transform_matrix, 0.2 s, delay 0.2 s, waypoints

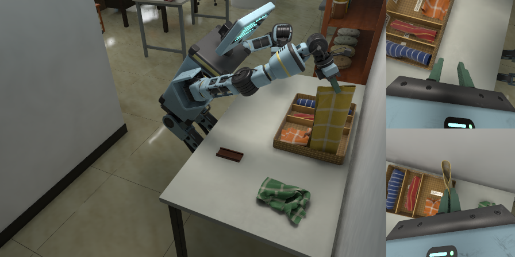R 726 -238 1160, 49 8 -87, 42 -89 15, 2. L 404 166 1004, 18 -56 -81, -98 -10 -15, 35. Base. Camera 776 -1454 1825, -41 69 -60, 88 47 -7
right matrix: 0.764 0.422 0.489 0.726 0.440 -0.894 0.083 -0.238 0.472 0.152 -0.869 1.160; gripper: 0.002
left matrix: -0.008 -0.983 0.183 0.404 -0.822 -0.098 -0.560 0.166 0.569 -0.155 -0.808 1.004; gripper: 0.035
base: 0.000 0.000 0.000

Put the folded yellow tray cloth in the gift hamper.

right matrix: 0.764 0.421 0.488 0.726 0.440 -0.894 0.083 -0.228 0.472 0.151 -0.869 1.152; gripper: 0.005
left matrix: -0.007 -0.983 0.185 0.404 -0.822 -0.100 -0.560 0.167 0.569 -0.156 -0.807 1.004
